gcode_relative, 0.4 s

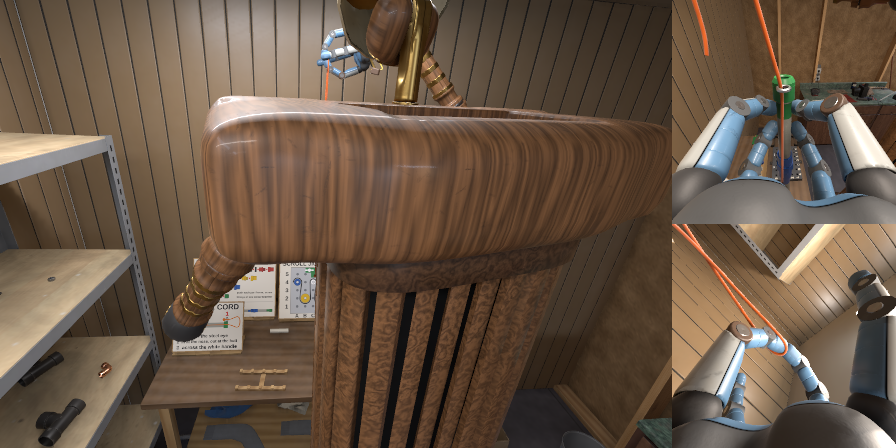R 641 -40 1217, 22 93 -31, 8 30 95, 0, tips 0 -7 163, 115 0 177, 0 7 163, -115 0 177. L 552 -31 687, -29 -96 0, -67 20 71, 29, tips 0 25 178, 23 -1 179, 0 -24 179, -25 0 178. Base. Camera -453 298 1127, 86 -33 -39, -33 -94 5

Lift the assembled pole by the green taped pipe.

T1 G91 G1 X0.0 Y0.0 Z0.0 A0.0 B0.0 C0.0 S0.3
T2 G91 G1 X0.0 Y0.0 Z0.0 A0.0 B0.0 C0.0 S13.5
